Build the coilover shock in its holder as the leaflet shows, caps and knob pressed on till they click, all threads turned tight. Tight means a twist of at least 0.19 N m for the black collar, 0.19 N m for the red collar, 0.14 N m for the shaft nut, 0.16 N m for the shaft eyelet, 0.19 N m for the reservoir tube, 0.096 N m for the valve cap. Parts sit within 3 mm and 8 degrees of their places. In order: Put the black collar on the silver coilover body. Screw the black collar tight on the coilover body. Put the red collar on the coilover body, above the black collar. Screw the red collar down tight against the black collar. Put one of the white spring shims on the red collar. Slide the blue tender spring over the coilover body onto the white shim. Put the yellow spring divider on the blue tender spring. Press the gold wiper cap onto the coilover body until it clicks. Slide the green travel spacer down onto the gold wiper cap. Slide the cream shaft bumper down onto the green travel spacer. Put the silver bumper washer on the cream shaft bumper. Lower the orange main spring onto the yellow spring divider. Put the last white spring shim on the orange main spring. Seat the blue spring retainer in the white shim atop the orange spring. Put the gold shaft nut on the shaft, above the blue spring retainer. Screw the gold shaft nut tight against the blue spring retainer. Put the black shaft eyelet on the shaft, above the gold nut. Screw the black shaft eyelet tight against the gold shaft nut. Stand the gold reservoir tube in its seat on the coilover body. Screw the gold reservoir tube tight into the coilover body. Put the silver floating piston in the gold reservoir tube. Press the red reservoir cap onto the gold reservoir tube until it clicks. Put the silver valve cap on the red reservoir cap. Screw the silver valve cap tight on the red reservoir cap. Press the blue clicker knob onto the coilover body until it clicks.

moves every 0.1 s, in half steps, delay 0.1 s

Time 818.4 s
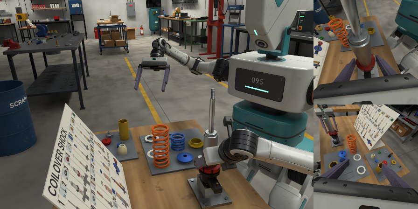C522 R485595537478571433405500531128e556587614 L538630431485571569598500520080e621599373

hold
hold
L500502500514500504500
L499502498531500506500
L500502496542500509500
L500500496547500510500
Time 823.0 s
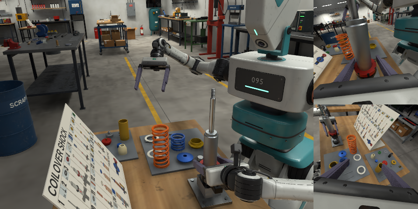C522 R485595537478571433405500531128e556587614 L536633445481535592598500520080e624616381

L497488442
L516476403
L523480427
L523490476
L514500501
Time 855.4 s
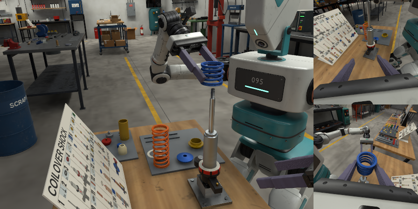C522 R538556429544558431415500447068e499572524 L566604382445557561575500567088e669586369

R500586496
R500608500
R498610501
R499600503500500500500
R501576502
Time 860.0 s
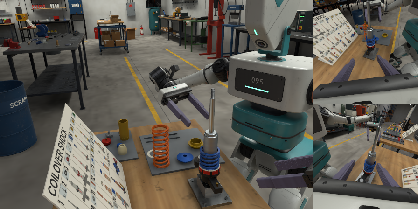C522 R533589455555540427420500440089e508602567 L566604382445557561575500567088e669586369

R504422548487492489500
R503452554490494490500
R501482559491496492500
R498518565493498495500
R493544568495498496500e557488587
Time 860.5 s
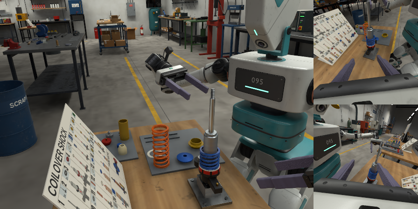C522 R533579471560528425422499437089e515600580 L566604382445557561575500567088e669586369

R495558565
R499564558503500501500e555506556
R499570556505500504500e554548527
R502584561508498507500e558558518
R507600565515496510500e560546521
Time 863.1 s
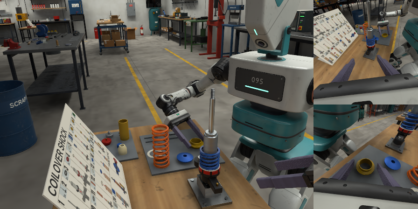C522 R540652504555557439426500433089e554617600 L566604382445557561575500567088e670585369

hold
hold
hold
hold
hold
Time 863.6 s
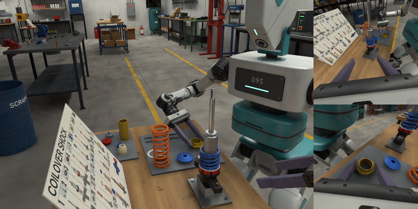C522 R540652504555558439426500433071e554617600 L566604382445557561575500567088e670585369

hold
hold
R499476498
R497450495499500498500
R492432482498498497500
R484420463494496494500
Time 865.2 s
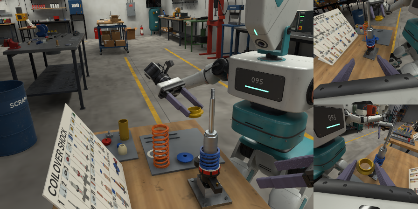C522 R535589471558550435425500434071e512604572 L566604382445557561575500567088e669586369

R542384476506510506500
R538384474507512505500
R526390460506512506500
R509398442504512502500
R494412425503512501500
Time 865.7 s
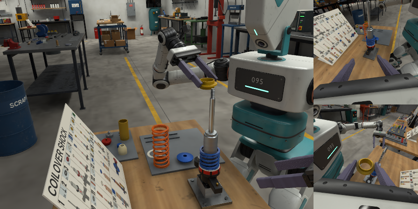C522 R542562461549557434419501441071e499583550 L566604382445557561575500567088e669586369

R484426410501512502500
R483452401498510501500
R489480396
R493500407497504499500
R496514429
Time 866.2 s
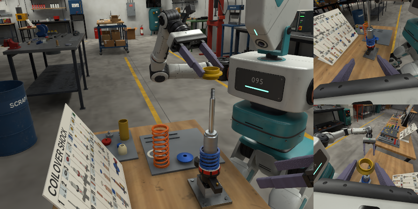C522 R539551433544558431415501447071e499570527 L566604382445557561575500567088e669586369

R498532455
R497554479
R496578493498500501500
R497602499
R500610500
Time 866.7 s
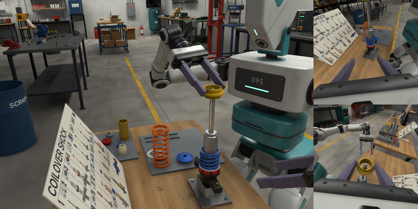C522 R539572429543557430415500447071e499581529 L566604382445557561575500567088e669586369

R500604500
R500582500
R500560500
R498536501
hold
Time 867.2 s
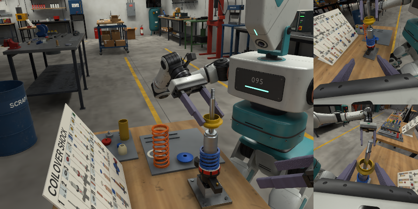C522 R539589429544557431415500447071e500594536 L566604382445557561575500567088e669586369

hold
R500500500
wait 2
R500502500
R500516500
R501530502
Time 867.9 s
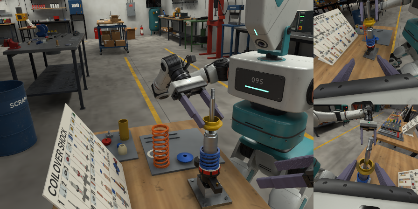C522 R539591429543558431415500447071e501595536 L566604382445557561575500567088e669586369

R501536502
R500538500
R500552500
R498566501
R498562501
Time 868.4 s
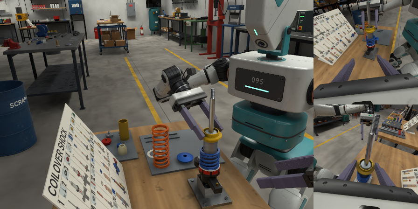C522 R539604429544557431415500447071e503602541 L566604382445557561575500567088e669586369

R498554501
R498540501
R500524500
R498514501
hold
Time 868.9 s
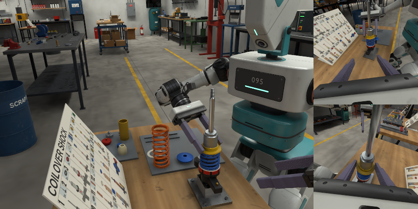C522 R539613429544557431415500447071e505606543 L566604382445557561575500567088e669586369

hold
R500502500500502500514
hold
R499502503500500500500
hold
hold
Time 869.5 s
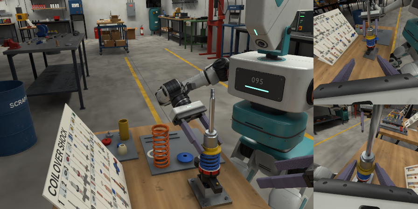C522 R539613429543558430415500447081e505606544 L566604382445557561575500567088e669586369

hold
hold
hold
R488494519
R473488541
R455484558500506500500
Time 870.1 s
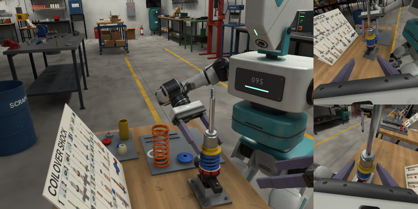C522 R537612432543557430415500447085e505605548 L566604382445557561575500567088e669586369

R441486561500512500493
R422492549499530498500
R402500530499548498487
R388504522497558499500
R381504522497564499492
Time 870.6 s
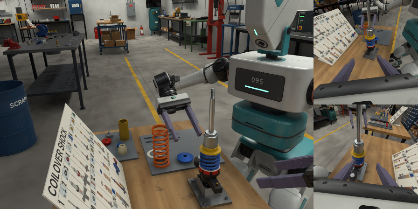C522 R515610444522556420404500473072e508601569 L566604382445557561575500567088e669586369

R380502527499564498500
R379500534500564500500
R379498541501562502500
R383494548500558500500
R384492555502556499500
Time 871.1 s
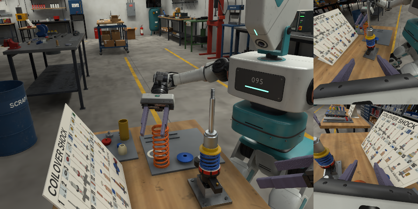C522 R479610455470556423407500537064e511596577 L566604382445557561575500567088e669586369

R386490562503554498500
R386488567503552498500
R388490570505550497500
R394496572505548497500
R400506575505544497500
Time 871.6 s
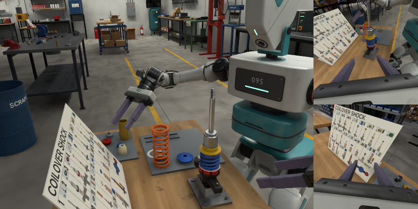C522 R448608474439559447435501576064e510595576 L566604382445557561575500567088e669586369

R408516577504540495500
R414528579504536495500
R420540582503532494500
R428550587505526493500
R432558591505522493500
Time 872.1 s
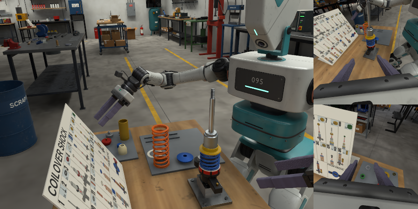C522 R427615494430564469460501592064e510595576 L566604382445557561575500567088e669586369

R437566591503520494500
R441570586502518492500
R444568580502516492500
R451570555502512495500
R460572532501508497500
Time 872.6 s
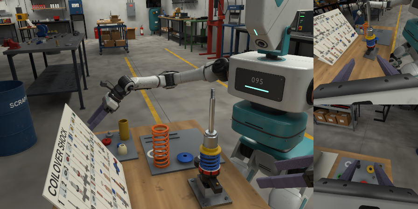C522 R410633517431570483476501597064e512597577 L566604382445557561574500567088e670586369

R472562511502504499500
R481546499
R491524496
hold
hold
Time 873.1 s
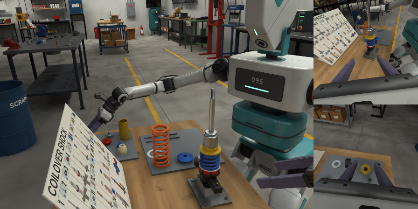C522 R404645520431571485479500598064e511601574 L566604382445557561575500567088e669586369

hold
hold
R501520502
R501538506
R500544504
R501534502
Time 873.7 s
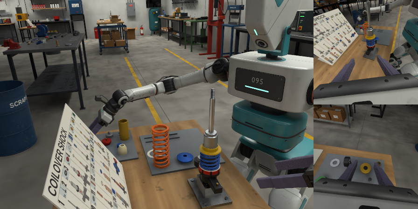C522 R404652520431571485479500598064e512603574 L566604382445557561575500567088e669586369

R500520500
R500506500
hold
R500500500500500500471
hold
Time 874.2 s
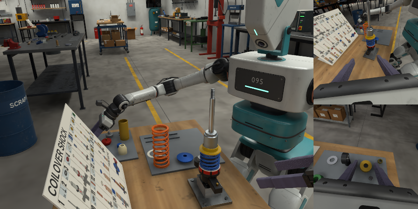C522 R404654520431571485479500598064e512604573 L566604382445557561575500567088e669586369

R500500500
hold
hold
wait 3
R500474500
R502448496500496500500
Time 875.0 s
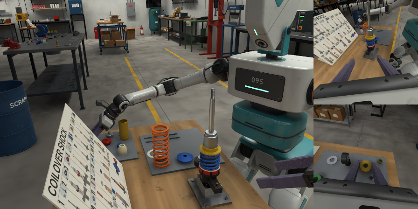C522 R404653520431571485479500598045e512603574 L566604382445557561575500567088e669586369

R514428485500482500500
R527424471500468500500
R540420457500450500500
R551422444499436498500
R558422440499432498500
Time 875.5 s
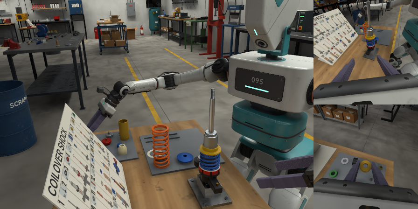C522 R411634513438571466451500587045e513595581 L566604382445557561575500567088e669586369

R560422440500432500500
R565424440498436501500
R572426441497440502500
R580430443497446502500
R587432446494452501500
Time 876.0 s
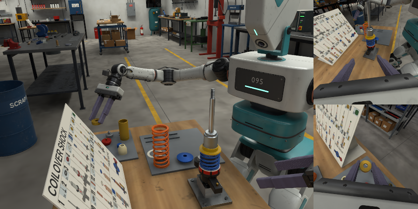C522 R429613497467570436411499545045e510590578 L566604382445557561575500567088e669586369

R594434447493458499500
R599436448491462500500
R607440449491466500500
R608442450491468500500
R610440451490470499500
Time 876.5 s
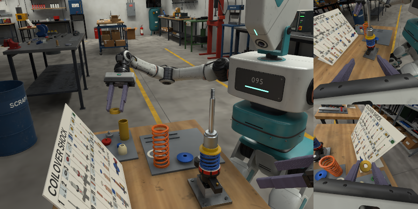C522 R457596483492565424401500510045e509589578 L566604382445557561575500567088e669586369

R609440449490470499500
R607440449490474499500
R605440445495476498500
R603438442497480499500
R598438437500484500500
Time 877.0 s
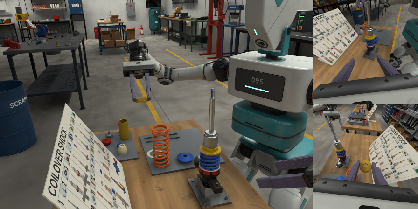C522 R486579468512560421401500485045e505587570 L566604382445557561575500567088e669586369

R594436435504488500500
R592436432507494501500
R588434427510498501500
R587434426513500502500
R587442426513502502500
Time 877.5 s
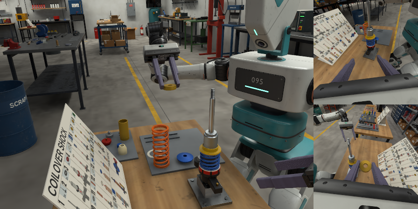C522 R514560447516567427402501478045e498573544 L566604382445557561575500567088e669586369

R587456426509502504500
R583476432504500502500
R578494442503500501500
R561504458
R543506471
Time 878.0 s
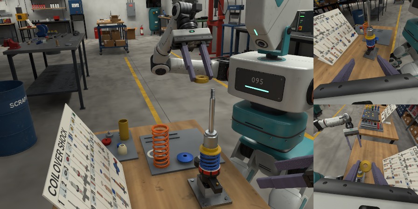C522 R535554430514571431402500480045e501559523 L566604382445557561575500567088e669586369

R522504485
hold
hold
hold
hold
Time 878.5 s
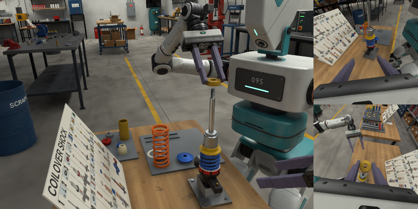C522 R538555429515571431402500479045e501559521 L566604382445557561575500567088e669586369

R500514500
R500528500
R499534498
R500538500
R500550500
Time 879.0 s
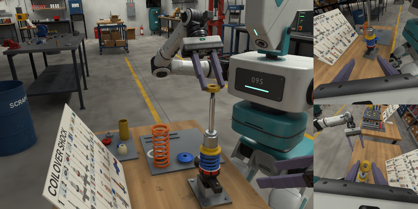C522 R538563428514571431402500479045e500564523 L566604382445557561575500567088e669586369

R500566500
R500580500
R498588501
R500588500
R500582500
